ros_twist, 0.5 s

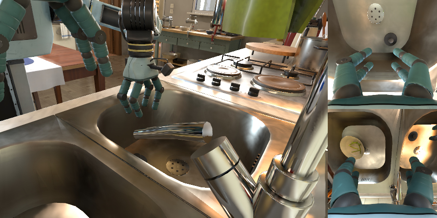R 549 -69 1034, 0 0 -100, 0 100 0, 112, tips 19 -66 131, 19 66 131, -19 66 131, -19 -66 131. L 481 172 879, 7 0 -100, 0 -100 0, 44, tips 19 30 130, 19 -30 130, -19 -30 130, -19 30 130. Camera 796 -178 1113, -51 73 -45, 80 60 7

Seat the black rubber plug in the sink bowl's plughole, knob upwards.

right_twist: {linear: {x: 0.000, y: -0.001, z: 0.000}, angular: {x: 0.00, y: 0.00, z: 0.00}}
right_gripper: {position: 0.112}
right_thumb: {thumb_x: 0.000, thumb_y: 0.000, thumb_z: 0.000}
right_index: {index_x: 0.000, index_y: 0.000, index_z: 0.000}
right_middle: {middle_x: 0.000, middle_y: 0.000, middle_z: 0.000}
right_ring: {ring_x: 0.000, ring_y: 0.000, ring_z: 0.000}
left_twist: {linear: {x: 0.052, y: -0.055, z: -0.138}, angular: {x: 0.01, y: 0.00, z: 0.00}}
left_gripper: {position: 0.052}
left_thumb: {thumb_x: 0.000, thumb_y: 0.000, thumb_z: 0.000}
left_index: {index_x: 0.000, index_y: 0.000, index_z: 0.000}
left_middle: {middle_x: 0.000, middle_y: 0.000, middle_z: 0.000}
left_ring: {ring_x: 0.000, ring_y: 0.000, ring_z: 0.000}
